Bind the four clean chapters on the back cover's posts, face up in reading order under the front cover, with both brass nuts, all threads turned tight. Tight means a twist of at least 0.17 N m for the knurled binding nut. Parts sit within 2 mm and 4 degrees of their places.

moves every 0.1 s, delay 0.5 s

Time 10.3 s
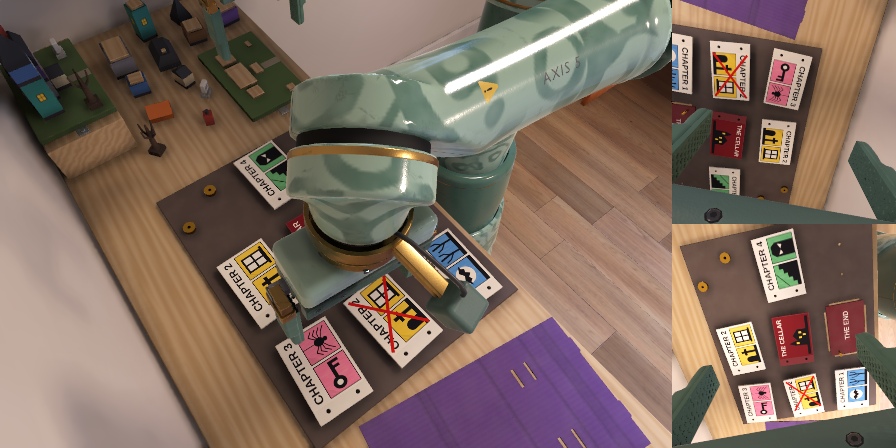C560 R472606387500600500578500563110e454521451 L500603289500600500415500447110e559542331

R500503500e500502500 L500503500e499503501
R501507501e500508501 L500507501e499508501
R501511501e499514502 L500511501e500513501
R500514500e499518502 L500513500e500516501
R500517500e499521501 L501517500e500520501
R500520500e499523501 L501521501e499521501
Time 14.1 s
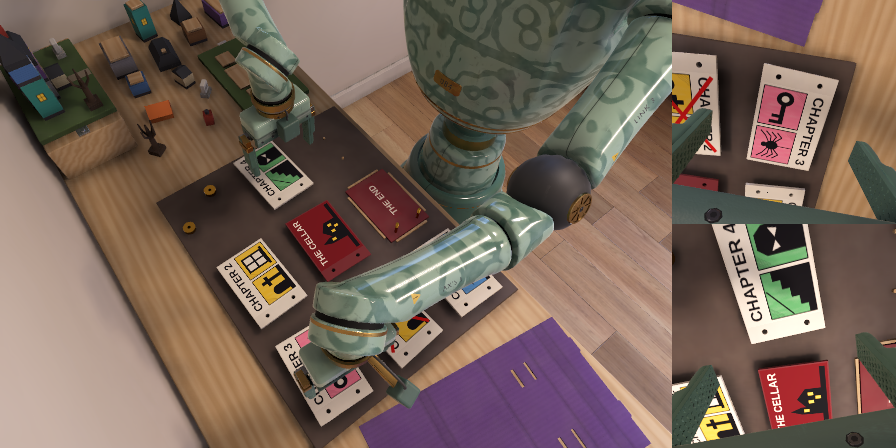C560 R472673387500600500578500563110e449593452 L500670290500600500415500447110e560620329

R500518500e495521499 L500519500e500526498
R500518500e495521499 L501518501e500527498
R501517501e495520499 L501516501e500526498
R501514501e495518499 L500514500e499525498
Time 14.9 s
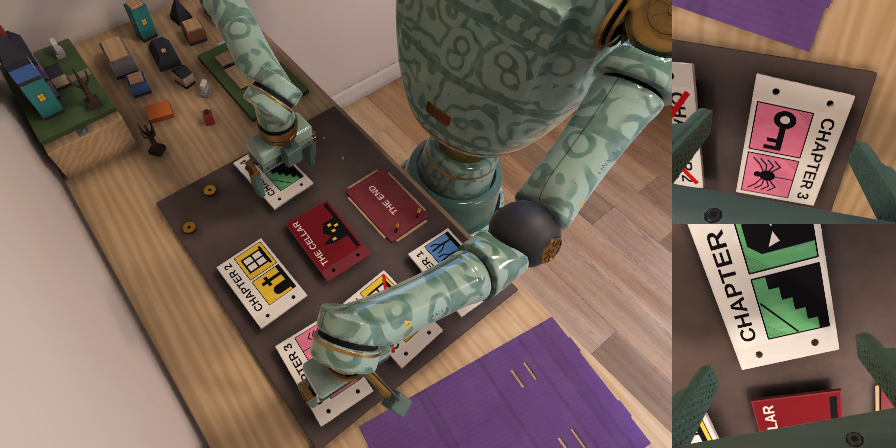C560 R472690387500600500578500563110e445611451 L500687289500600500415500447110e560642328

hold
hold
hold
R500506500
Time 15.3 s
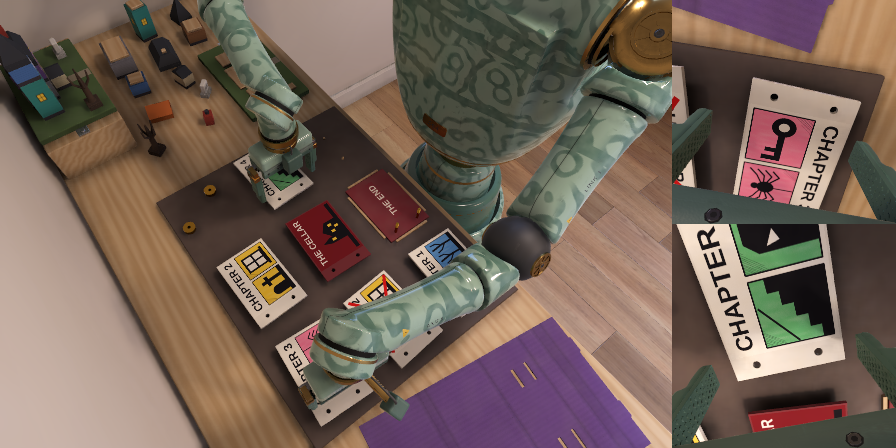C560 R472693387500600500577500563110e444616451 L500689289500600500415500447110e560648327

R500512500
R500514501
R500511501500499500500
R500507500
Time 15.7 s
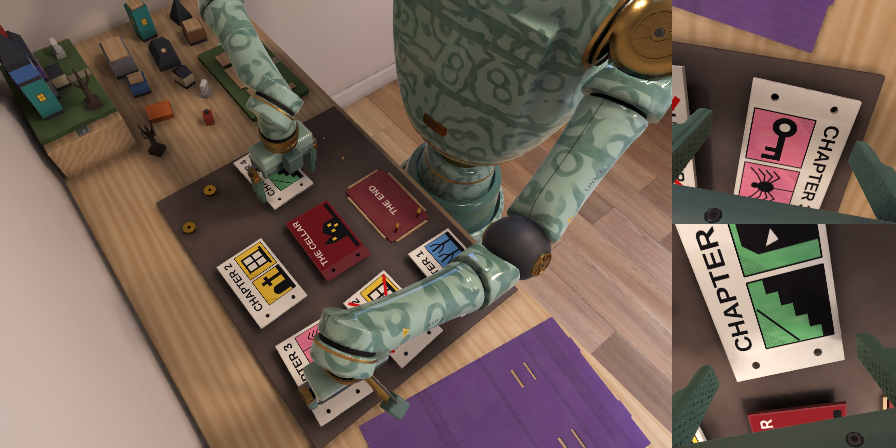C560 R472693387500600500577500563110e444616451 L500690289500600500415500447110e560648327

hold
hold
R501500501500500500486
hold
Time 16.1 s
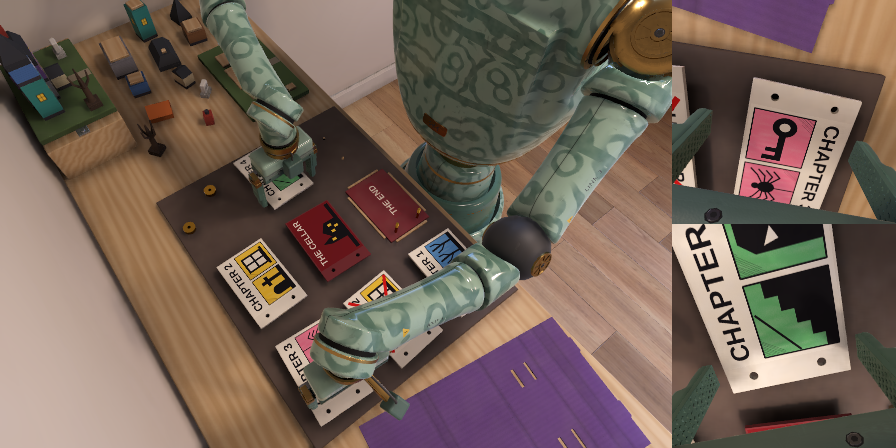C560 R472698387500600500577500563110e444618450 L500690289500600500415500447110e560648327

hold
hold
hold
R500500500500500500495
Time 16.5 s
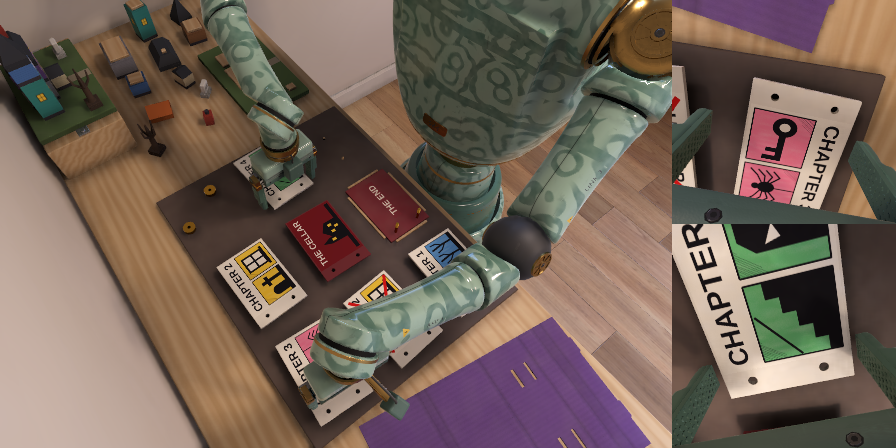C560 R472699387500600500577500564110e445619450 L500690289500600500415500447110e560648327

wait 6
R501491501 L497503496
R503482500 L494507492
R513476497500501500500 L494508492
R526477495 L495507494
R538485493500501500500 L497504496
R546495491500502500500
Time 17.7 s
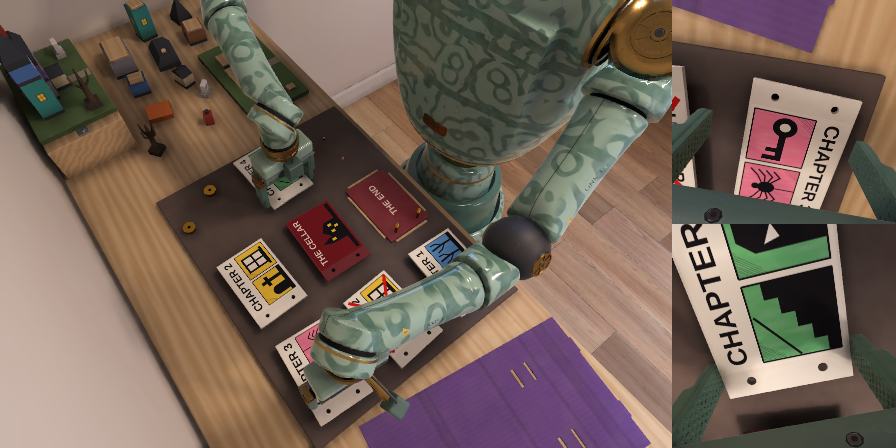C560 R472699387500600500577500564099e445619450 L500690289500600500415500447110e560648327

R550500491500502500500
R551500491500502500500
R550500491
R549500491500501500500 L500499500500500501500
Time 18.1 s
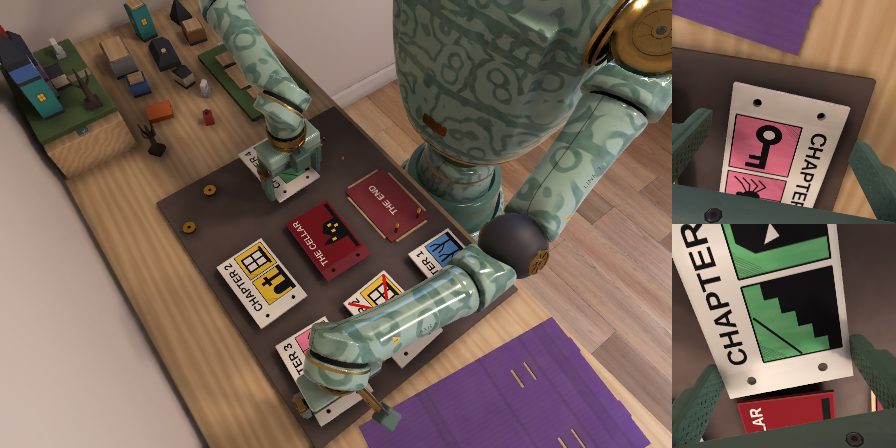C560 R477690386500600500578500563099e444614448 L498693286501600500415501447110e557644326

R547501491500501500500
R543501492500502499500
R532500495
R521499497
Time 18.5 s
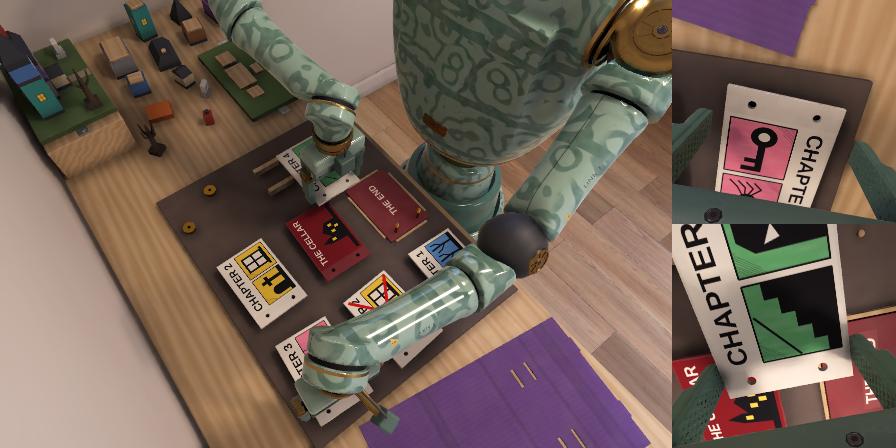C560 R498689382500600500579500561099e450614433 L497693286500600500415500447110e557643326

R510499499
R504500500
R501500500
hold
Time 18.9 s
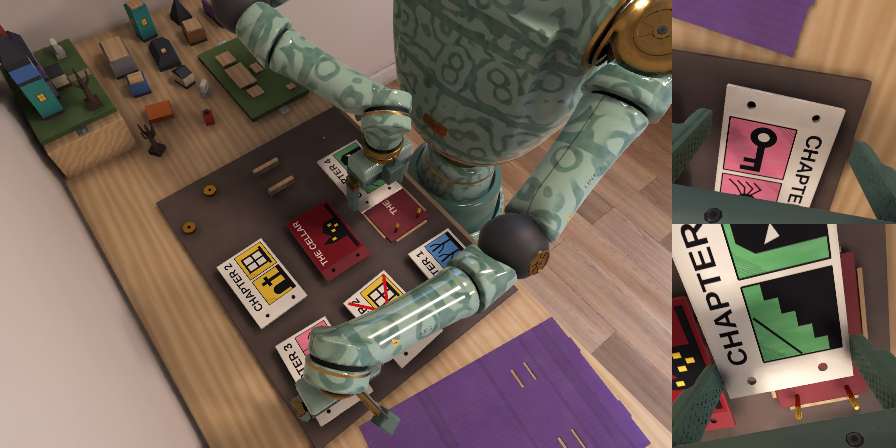C560 R518690379500600500581500559099e460615418 L497693286500600500415500447110e557644326

hold
hold
L501499501
hold
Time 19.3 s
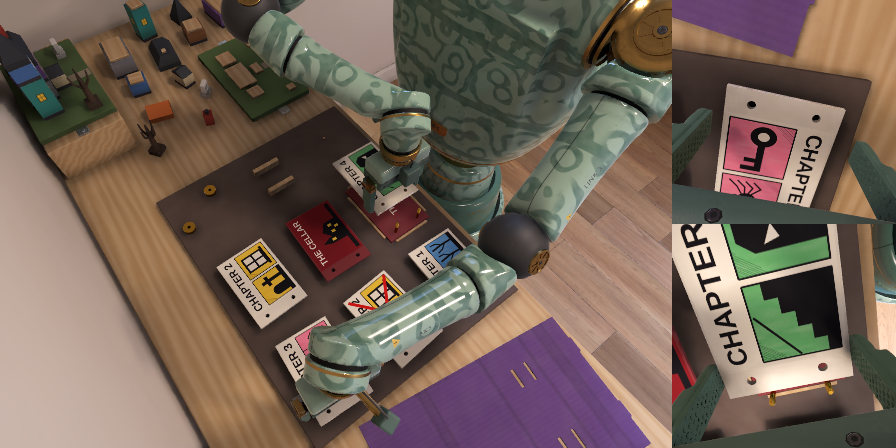C560 R524690378500600500581500559099e463616414 L497693286500600500415500447110e557644326

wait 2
R503500497 L502506500
R507501492 L503512500500499500500
R511502488500499501500 L503514500
R513503486 L501511500
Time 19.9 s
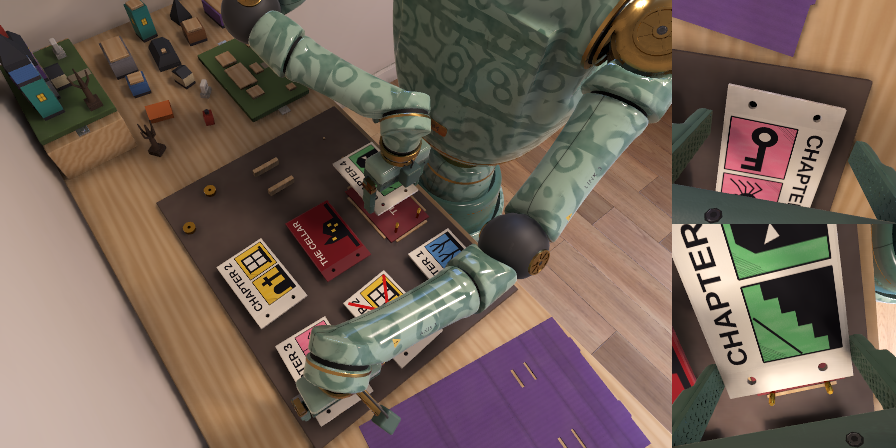C560 R524690378500600500581500559099e463616414 L497693286500600500415500447110e557644326

R512503487 L500507500
R510502489
R506503494
R502505498500499500500
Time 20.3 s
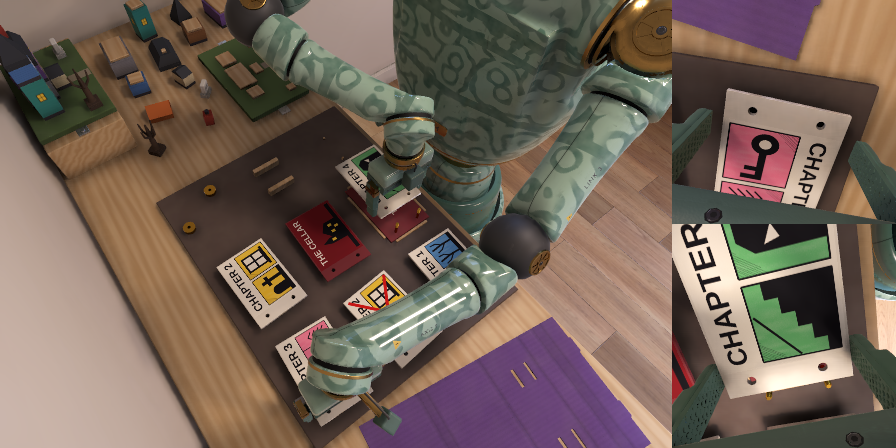C560 R525690376500600500581500559099e465616413 L498696286500600500416500446110e558645326

R500506501
R500507501
R500510500
R500512500
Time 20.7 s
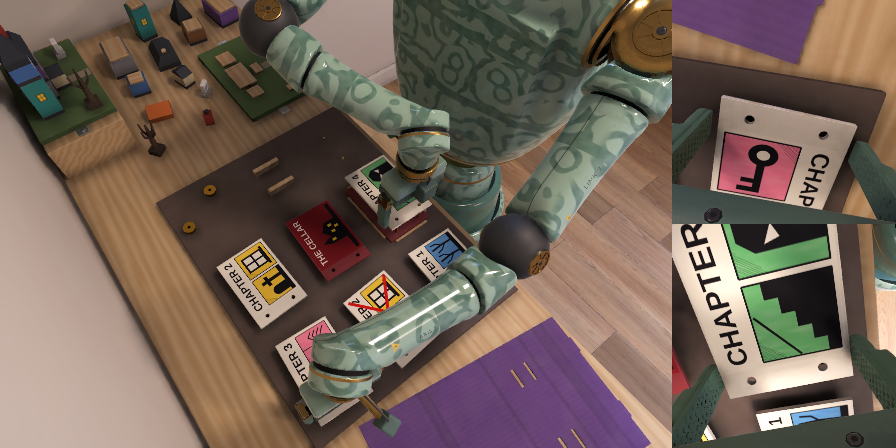C560 R530691370500600500580500559099e470617408 L498699286500600500416500446110e558645326

R500513501
R500513501
R500509501
R500505500
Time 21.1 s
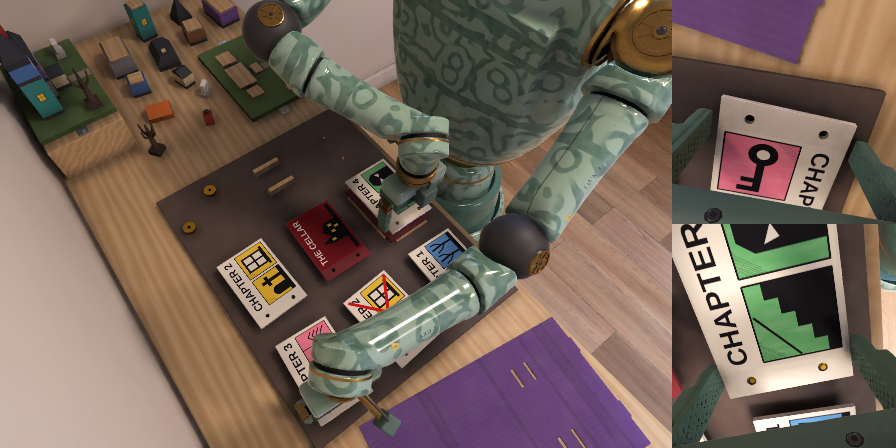C560 R530695370500600500580500560099e471620408 L498699286500600500416500446110e558645326

hold
hold
hold
R500500500500500500511 L501500501500500500486
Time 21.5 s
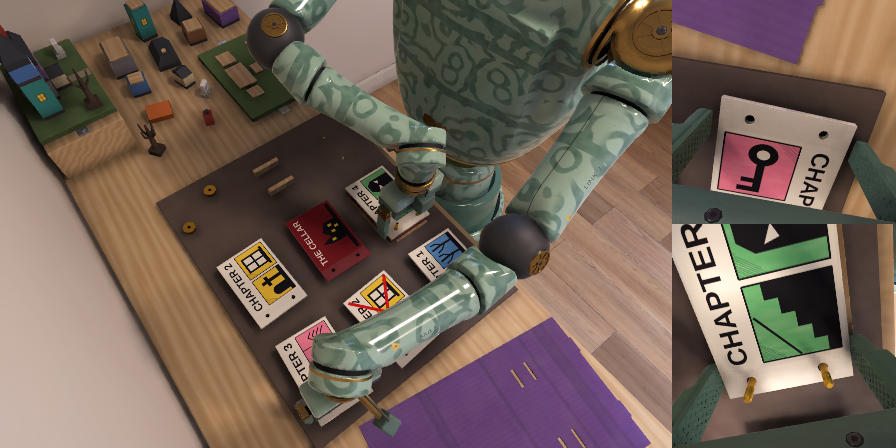C560 R530700370500600500580500560099e472623408 L498699286500600500416500446110e558645326

hold
hold
L500499500
hold
L500499500500500500495
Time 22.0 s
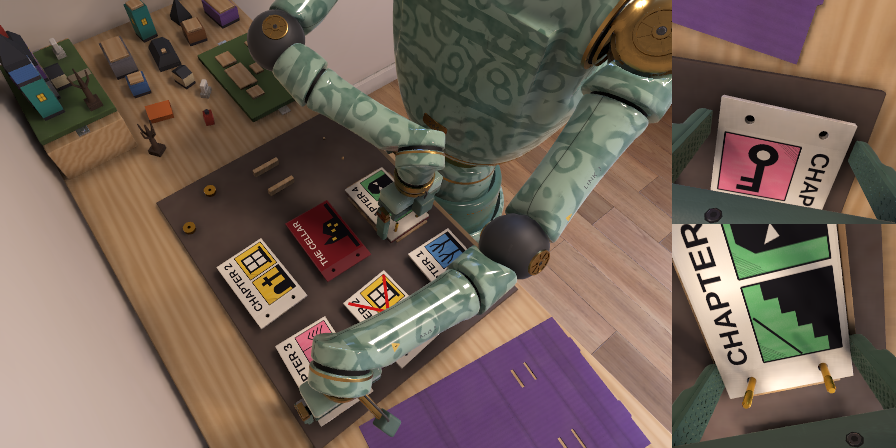C560 R530701370500600500580500560099e472624408 L498699286500600500416500446110e558645326

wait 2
R501489501499500500460
R500478501499500500460 L500498501
R493472502500498500460e490483503 L501489501
R484472504501493500464 L502480504
R472481506501481500500 L505476516
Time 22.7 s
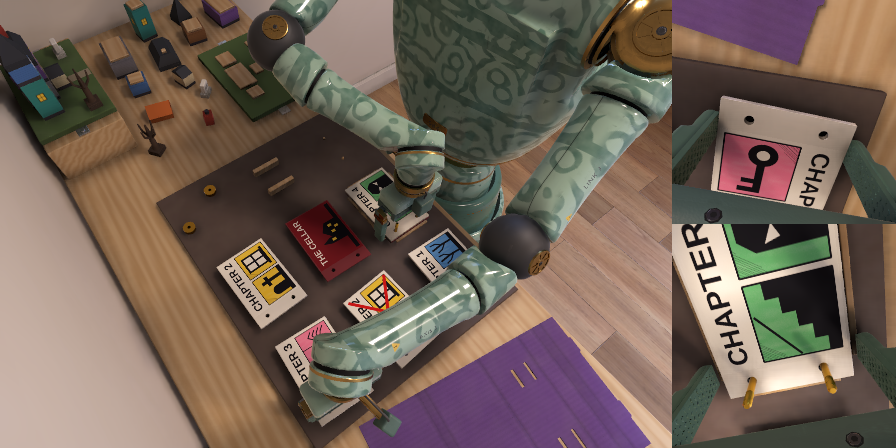C560 R530701370500600500580500560110e472624408 L498699286500600500416500446099e558645326

R463493508500470500500 L509478529
R455499510500465500500 L514486540500499499500
R451500510500463500500 L516494546500498499500e520528514
R449501510500463501500 L517499549e531519498
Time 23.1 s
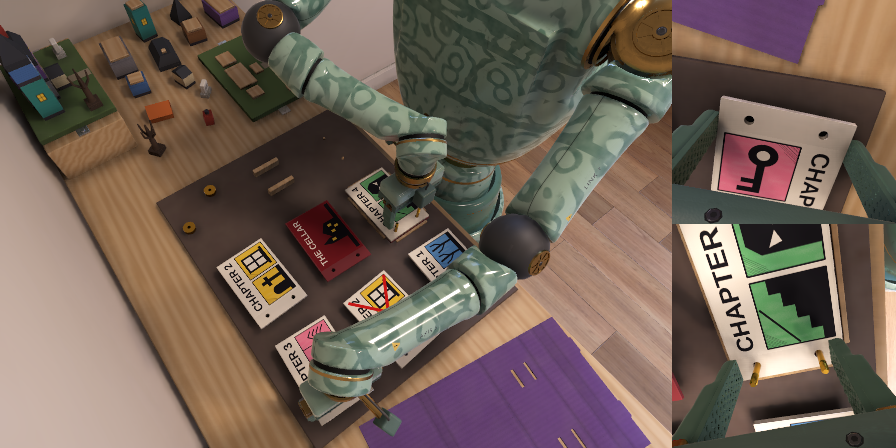C560 R529694370500600499579500561065e470619409 L498697286500600500416500446099e558645326

R449501511500463501500 L518500551501499499500e536506484
R450500510500463501500 L519500552e534496477
R449500511500463501500 L519501553502499499500e528489475
R449500511500463500500 L518502552e520485476
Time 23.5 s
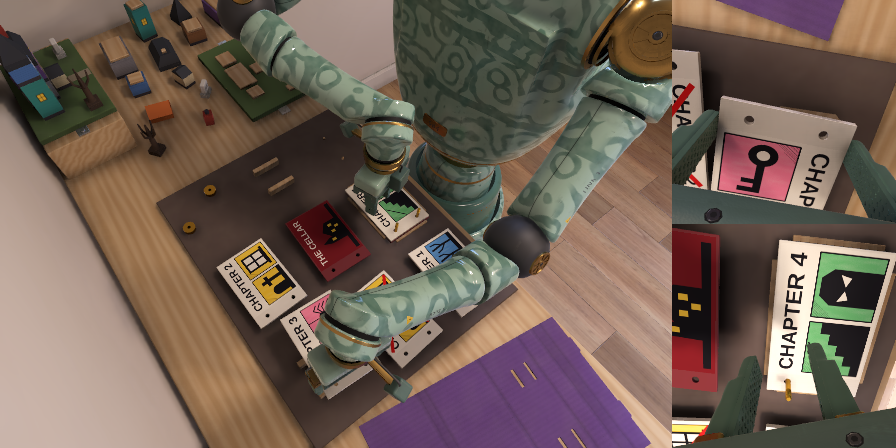C560 R514689373500600500551500586038e459617419 L502689297499600499416499446099e562654331

R448500510500463500500 L518501552502499500500e513484480
R449501510500463501500 L519501552
R449500511500463501500 L519500552501499499500
R449500511500463501500 L518500552501498499500
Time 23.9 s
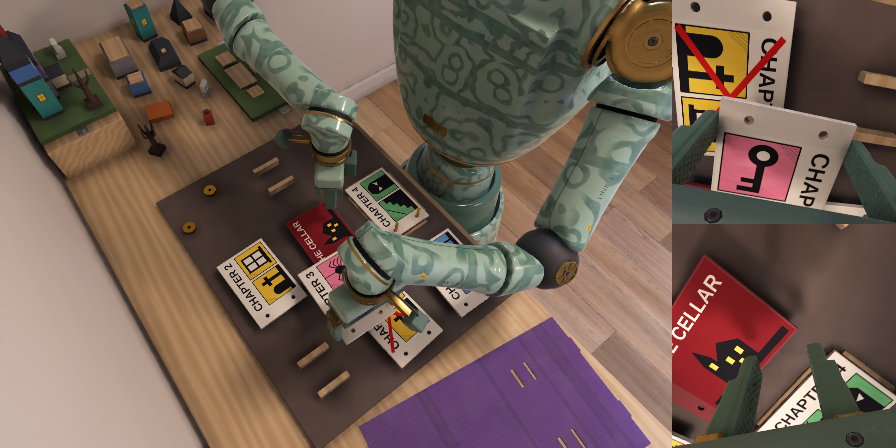C560 R492689377500600500498500600038e450619435 L509688318499600498417498444099e576658327

R450500510500462501500 L517500551e491502504
R456500508500462501500 L517501550501499499500e488503507
R462501507500465501500 L516500546e486502508
R464505508500475501500 L513500535
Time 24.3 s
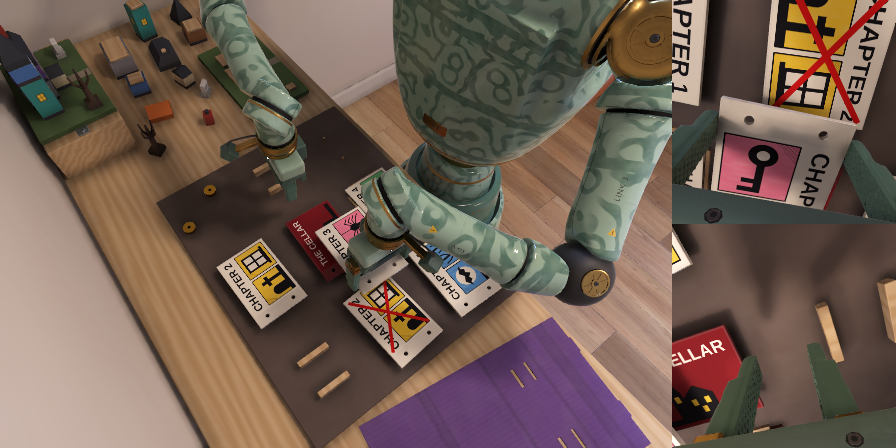C560 R469690382501600500446500584038e445620449 L516689340499600499418499443099e583653320

R464508508500486501500 L509500524
R470509506500494500500 L504500512
R480509504 L501500504500499500500
R490505501499500501500
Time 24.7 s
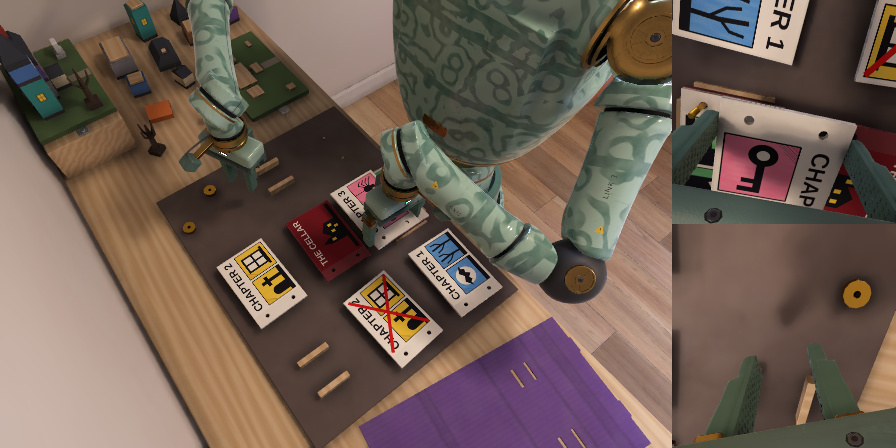C560 R448690386500600500410500543038e444621457 L524689362500600499419499442099e579654321

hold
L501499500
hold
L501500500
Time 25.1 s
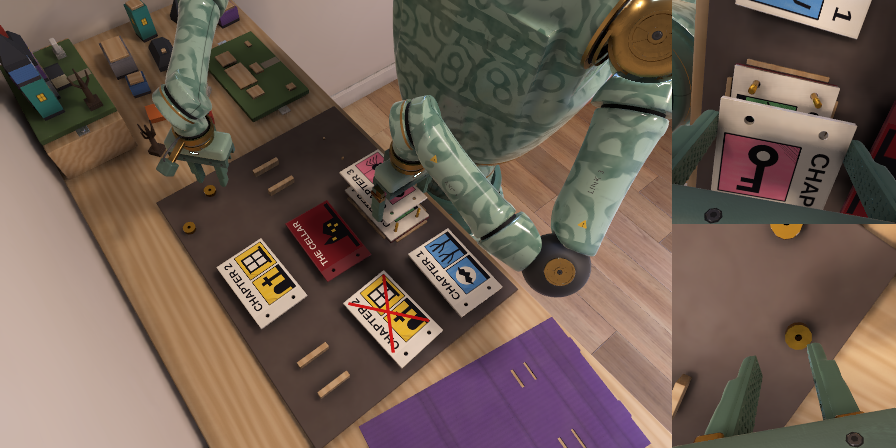C560 R433693389501600500402500519038e444623459 L527689373500600500419500442099e575654323

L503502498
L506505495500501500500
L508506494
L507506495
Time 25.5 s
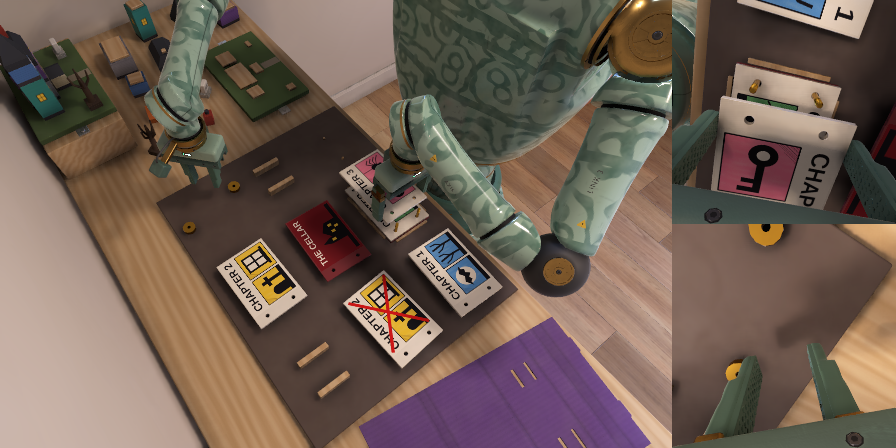C560 R431694389500600500402500519038e445624459 L527689373500600500419500441099e575654323

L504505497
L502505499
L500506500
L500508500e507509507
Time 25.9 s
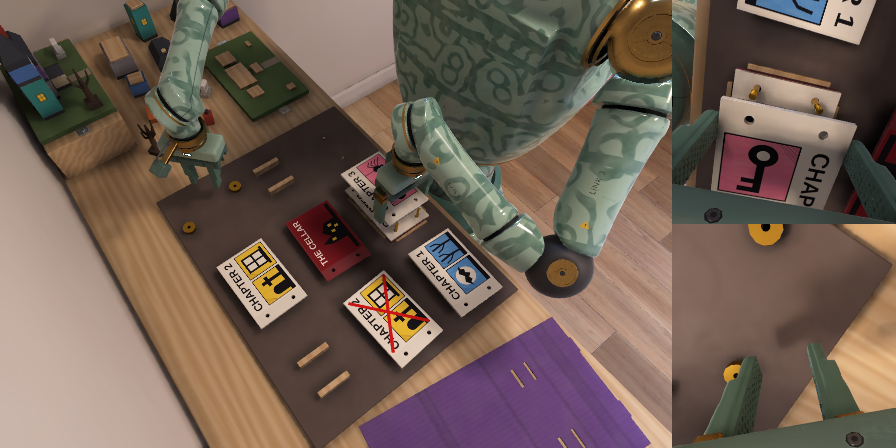C560 R431694389500600500402500519038e445624459 L529691372500600500419500442099e579655323

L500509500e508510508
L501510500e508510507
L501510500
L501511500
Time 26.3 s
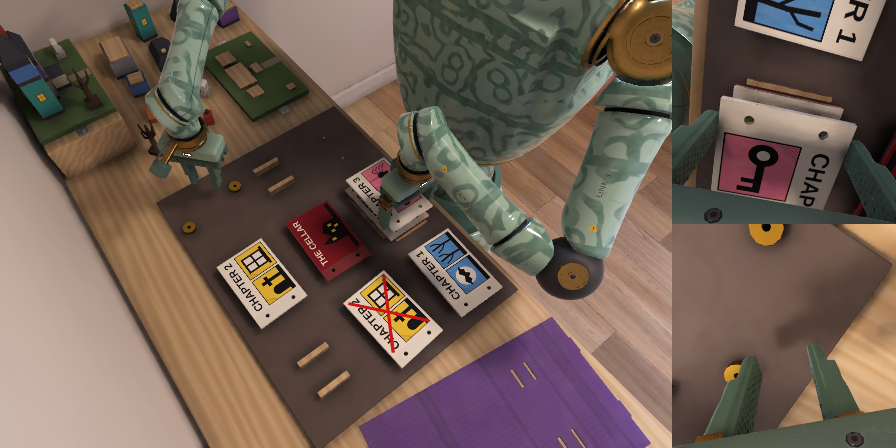C560 R431694389500600500402500519038e445624459 L530693370500600500419500442099e581656323

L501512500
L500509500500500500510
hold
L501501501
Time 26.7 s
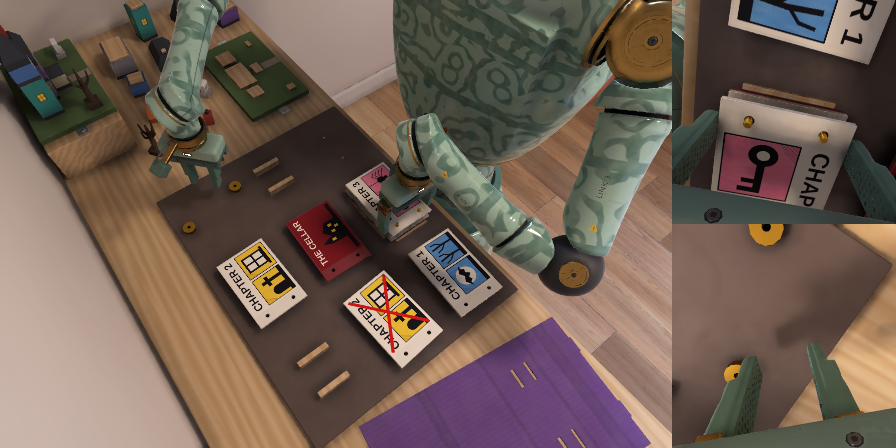C560 R431694389500600500402500519038e445624459 L530697370500600500419500442100e584660326

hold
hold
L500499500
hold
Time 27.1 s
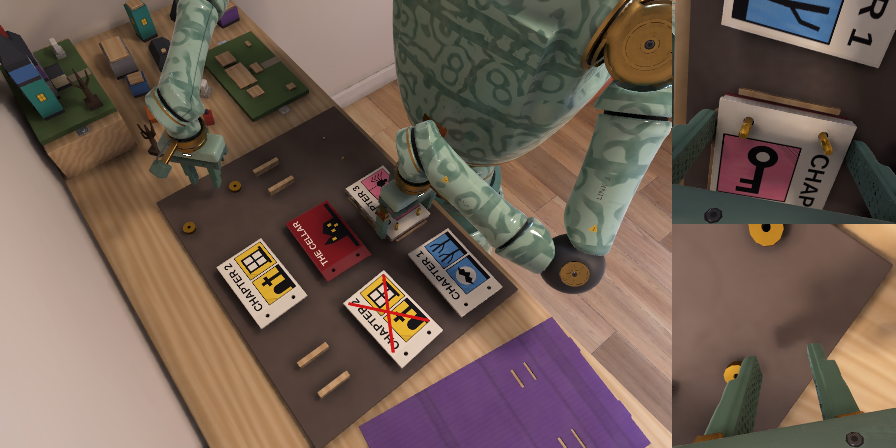C560 R431694389500600500402500519038e445624459 L530701370500600500419500442110e586662328

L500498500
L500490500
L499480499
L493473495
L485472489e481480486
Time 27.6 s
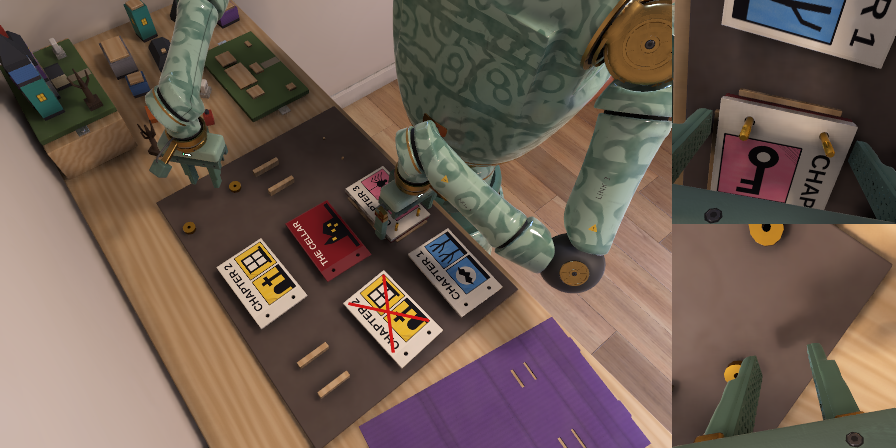C560 R431694389500600500402500519038e445624459 L530701370500600499419500442110e586662328

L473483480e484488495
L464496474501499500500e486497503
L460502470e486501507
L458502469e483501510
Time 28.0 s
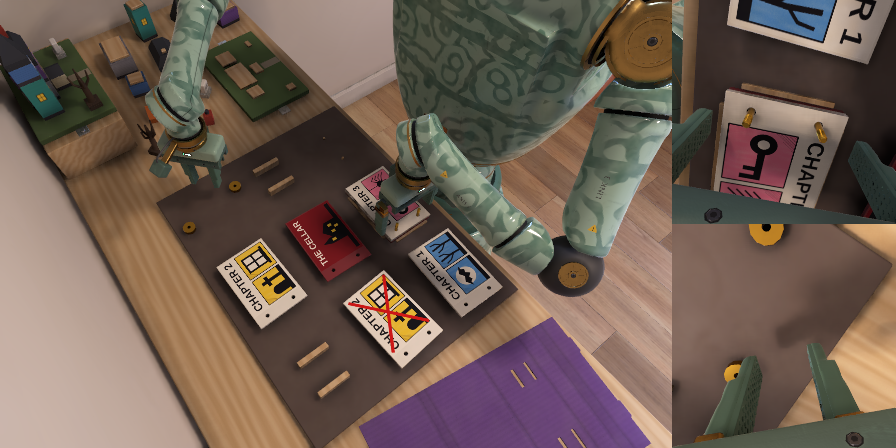C560 R431694389500600500402500519038e445624459 L530695370500600499419500442110e583660326

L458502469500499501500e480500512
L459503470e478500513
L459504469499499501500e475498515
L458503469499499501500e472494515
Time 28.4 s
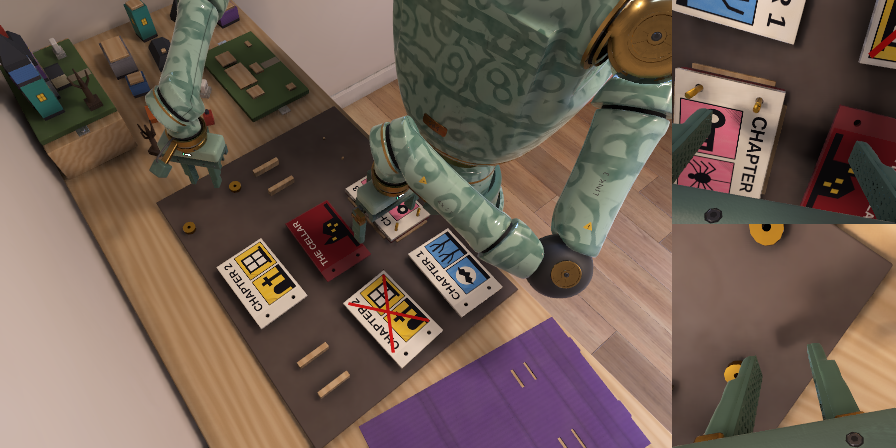C560 R431694389500600500402500519038e445624459 L517690361500600500419501441110e576654323

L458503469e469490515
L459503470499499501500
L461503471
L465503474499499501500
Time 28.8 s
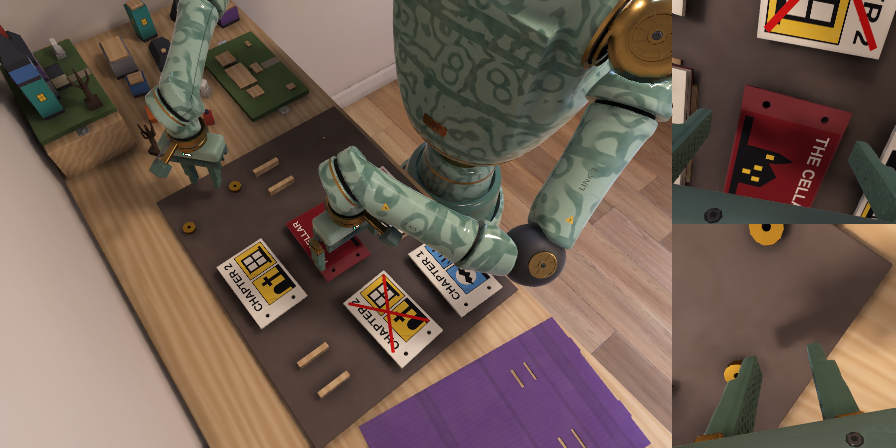C560 R431694389500600500402500519038e445624459 L499691347501600501420501440110e567654327

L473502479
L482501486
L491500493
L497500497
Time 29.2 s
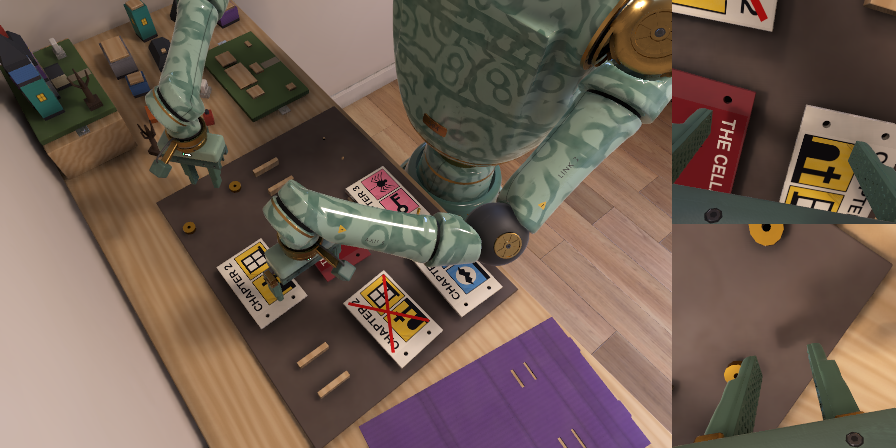C560 R431694389500600500402500519038e445624459 L479692332501600501421501439110e550646335

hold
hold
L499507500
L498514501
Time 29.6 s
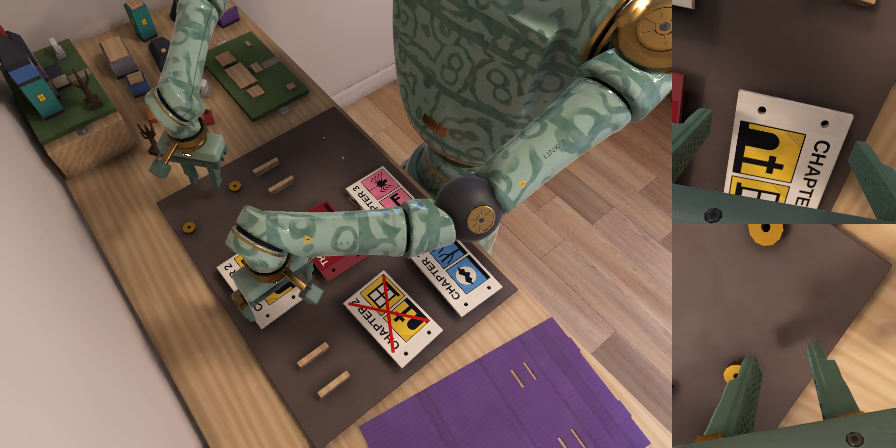C560 R431694389500600500402500519038e445624459 L471693326501600501421501438110e542639338

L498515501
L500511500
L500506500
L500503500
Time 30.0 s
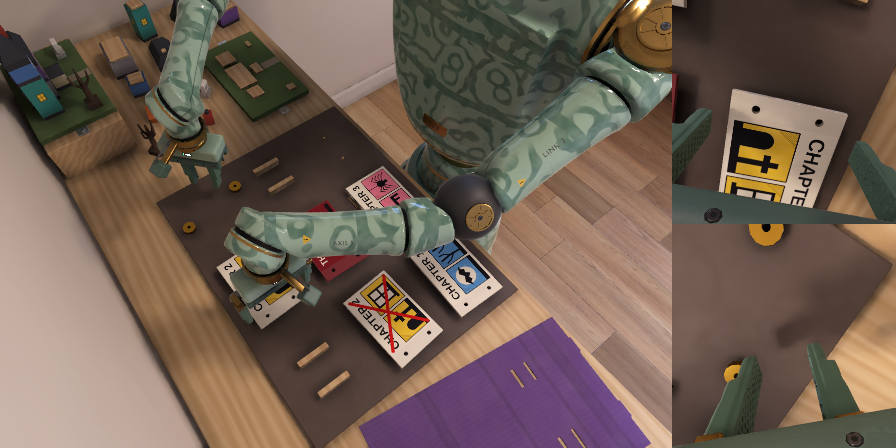C560 R431694389500600500402500519038e445624459 L471693325500600500421500438110e542638338

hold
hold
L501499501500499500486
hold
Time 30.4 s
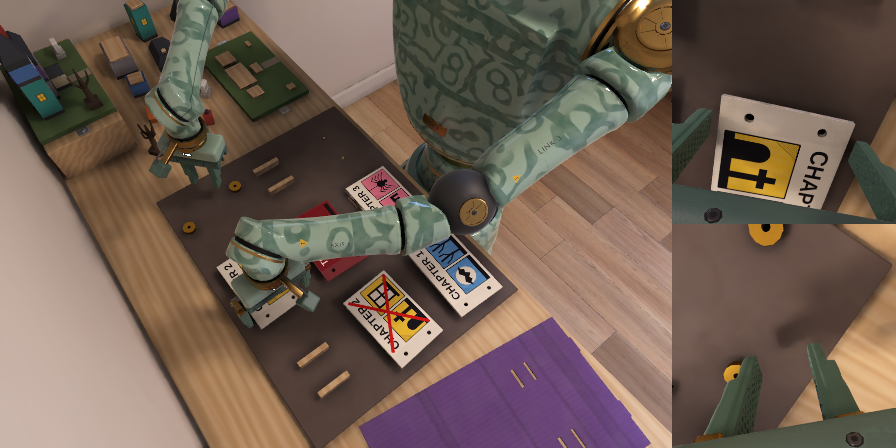C560 R431694389500600500402500519038e445624459 L470699326500600500421500438110e540638340

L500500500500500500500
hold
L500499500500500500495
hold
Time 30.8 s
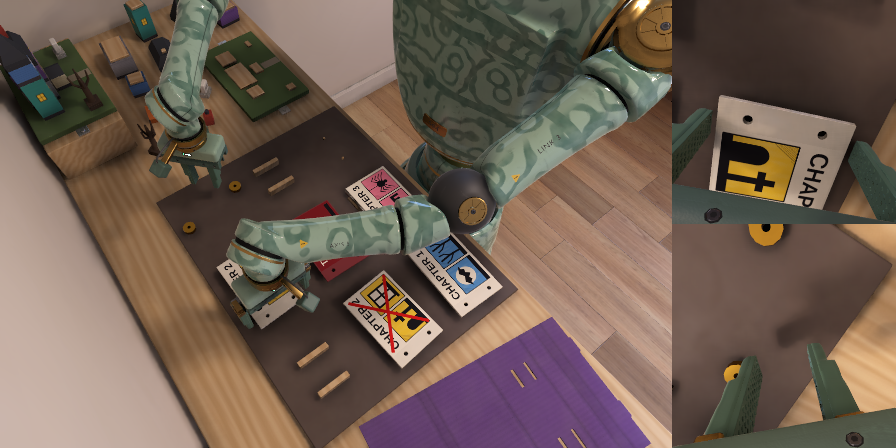C560 R431694389500600500402500519038e445624459 L470700326500600500421500438104e540638340

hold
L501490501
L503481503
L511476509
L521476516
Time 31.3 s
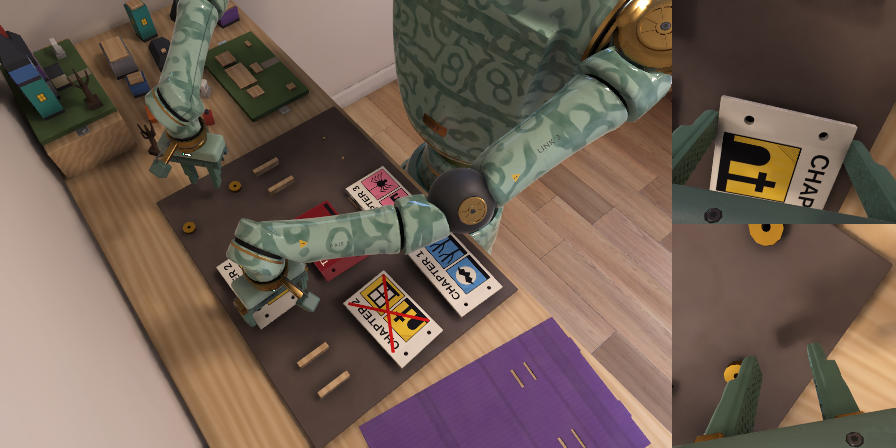C560 R431694389500600500402500519038e445624459 L470700326500600500422500438099e540638341

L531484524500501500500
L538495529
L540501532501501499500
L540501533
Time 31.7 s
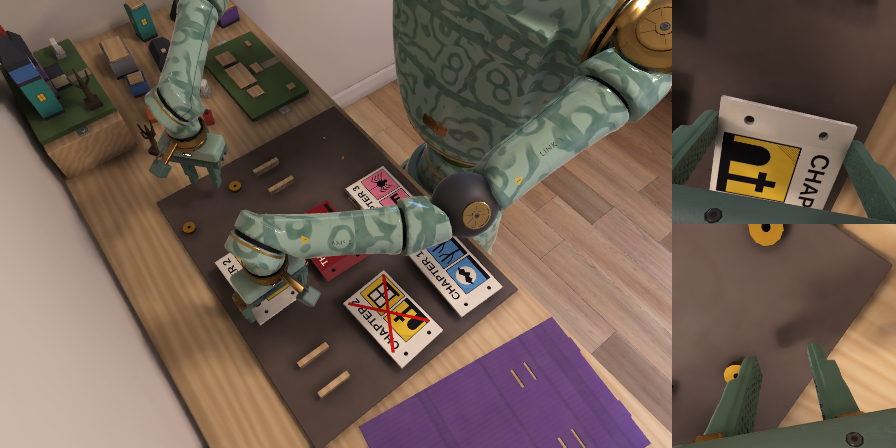C560 R431694389500600500402500519038e445624459 L472693327500600500422500438099e543640338

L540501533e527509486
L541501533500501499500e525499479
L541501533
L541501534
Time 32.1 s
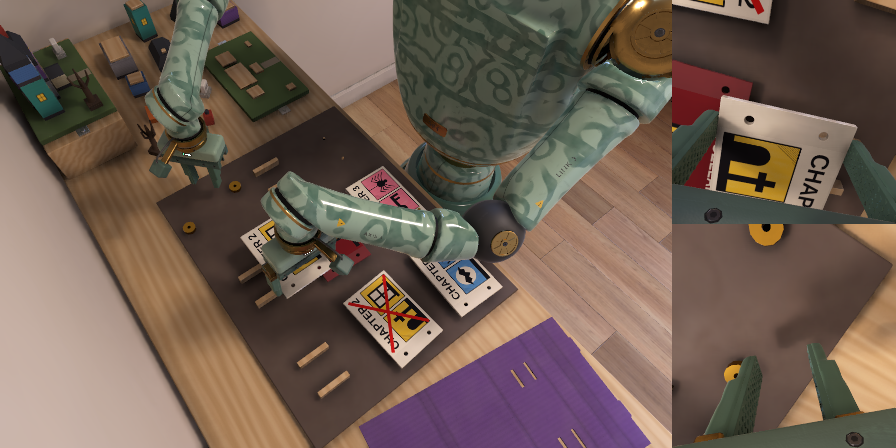C560 R431694389500600500402500519038e445624459 L484689337499600499421498439099e553649335

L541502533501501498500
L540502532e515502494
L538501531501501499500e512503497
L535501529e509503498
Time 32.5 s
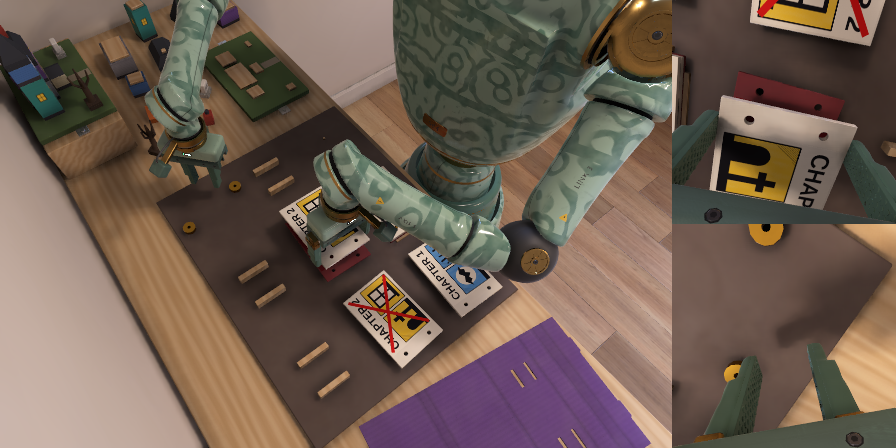C560 R431694389500600500402500519038e445624459 L503690353499600499420498440099e568653327

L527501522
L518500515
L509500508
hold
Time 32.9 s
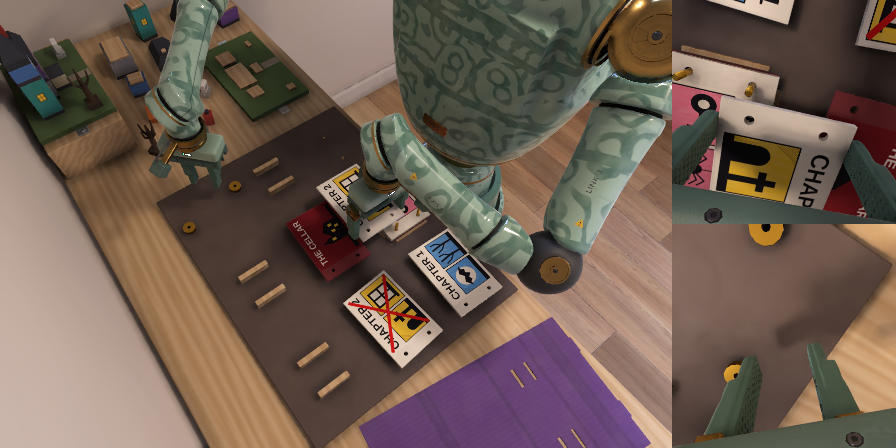C560 R431694389500600500402500519038e445624459 L520690367499600499419499441099e574654324

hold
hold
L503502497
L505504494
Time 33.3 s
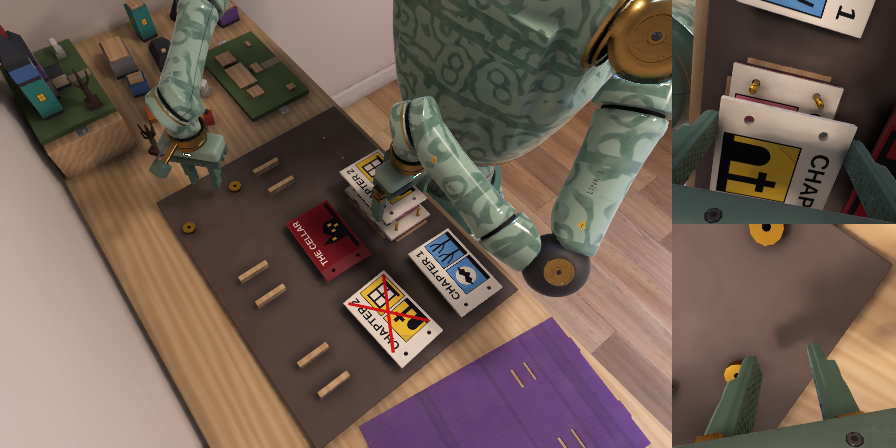C560 R431694389500600500402500519038e445624459 L528690374500600500419500441099e576655324

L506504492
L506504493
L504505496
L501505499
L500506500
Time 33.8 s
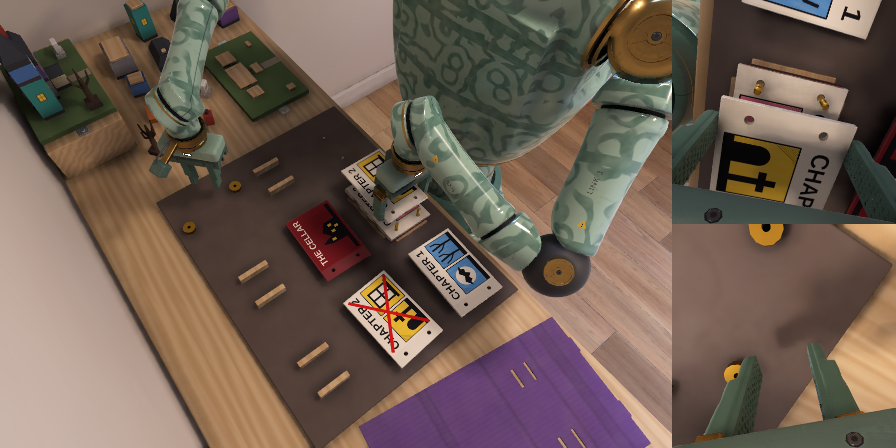C560 R431694389500600500402500519038e445624459 L528691373500600500419500441099e576655323

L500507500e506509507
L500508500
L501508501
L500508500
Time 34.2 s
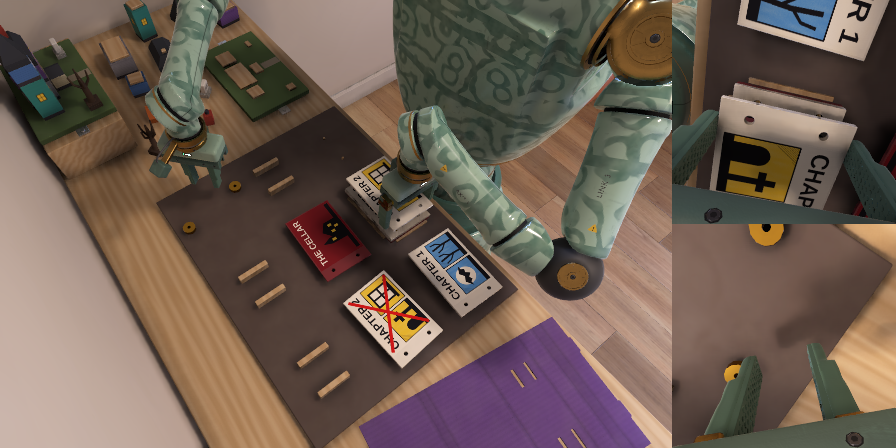C560 R431694389500600500402500519038e445624459 L530693371500600500419500441099e581656323

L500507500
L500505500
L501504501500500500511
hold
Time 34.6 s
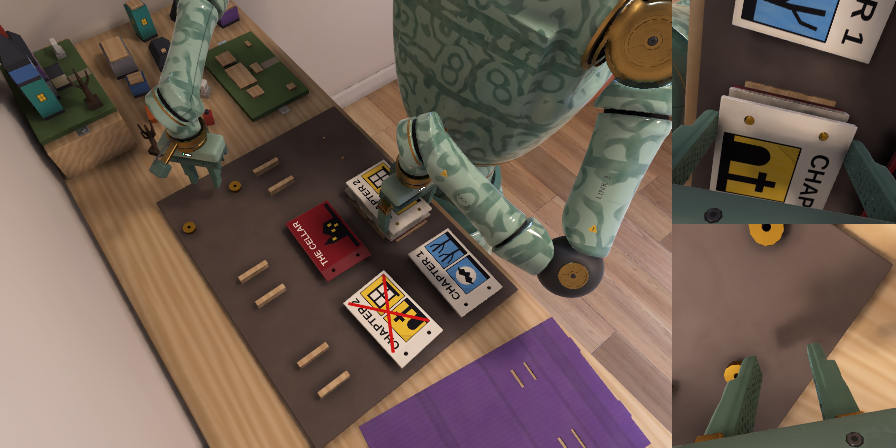C560 R431694389500600500402500519038e445624459 L530696370500600500419500441099e583659325

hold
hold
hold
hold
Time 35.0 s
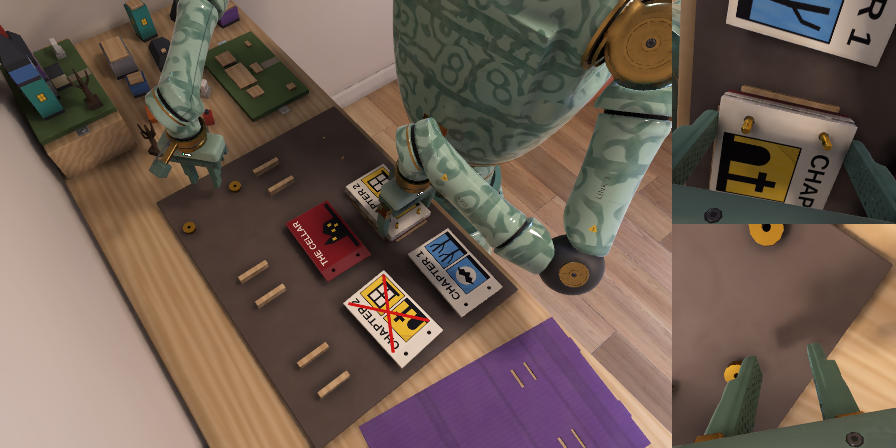C560 R431694389500600500402500519038e445624459 L530699370500600500419500441099e585661327

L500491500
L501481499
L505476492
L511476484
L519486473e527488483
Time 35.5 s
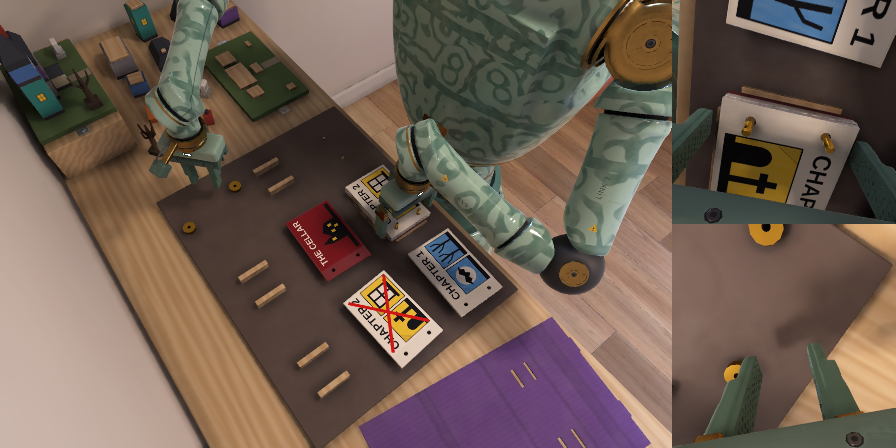C560 R431694389500600500402500519038e445624459 L531700371500600500419500441110e585662327

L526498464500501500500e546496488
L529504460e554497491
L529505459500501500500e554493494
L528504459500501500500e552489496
